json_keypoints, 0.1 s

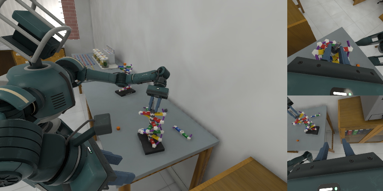R 480 -412 1132, 55 46 -70, 64 -77 0, 44. L 552 31 1008, -21 -69 -69, -96 28 0, 24. Base. Camera 529 -630 1429, -4 89 -46, 100 6 4
{"right": {"points": [413.9, -466.8, 1215.9, 459.4, -387.0, 1132.3, 500.4, -436.0, 1132.2]}, "left": {"points": [577.4, 113.7, 1091.4, 531.4, 37.2, 1008.2, 573.5, 24.7, 1008.0]}, "base": [0.0, 0.0, 0.000]}

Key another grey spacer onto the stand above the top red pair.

{"right": {"points": [414.2, -466.8, 1215.8, 459.5, -387.0, 1132.1, 500.6, -436.0, 1132.0]}, "left": {"points": [578.2, 113.5, 1091.3, 521.9, 40.3, 1008.2, 583.1, 21.6, 1007.9]}, "base": [-0.1, 0.3, 0.000]}
